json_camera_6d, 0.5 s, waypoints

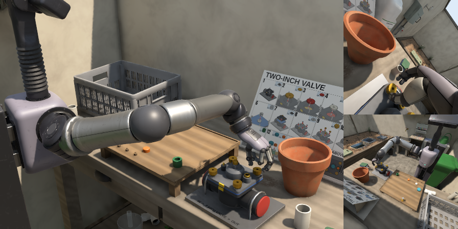R 247 143 1160, 4 90 42, 78 24 -58, 31, tips 12 18 105, 20 61 105, 5 61 105, -8 34 55. Base. Camera 768, -4 -91 -42
{"arm": {"position": [0.247, 0.143, 1.160], "rotation": [0.623, -0.354, 0.698, 0.781, 0.238, -0.577], "gripper": 0.031, "thumb": [0.012, 0.018, 0.105], "index": [0.020, 0.061, 0.105], "middle": [0.005, 0.061, 0.105], "ring": [-0.008, 0.034, 0.055]}, "base": [0.000, 0.000, 0.000]}

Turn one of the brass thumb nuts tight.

{"arm": {"position": [0.247, 0.158, 1.169], "rotation": [0.623, -0.353, 0.698, 0.781, 0.238, -0.577], "gripper": 0.028, "thumb": [0.012, 0.019, 0.105], "index": [0.020, 0.059, 0.105], "middle": [0.005, 0.059, 0.105], "ring": [-0.008, 0.034, 0.055]}, "base": [0.000, 0.000, 0.000]}
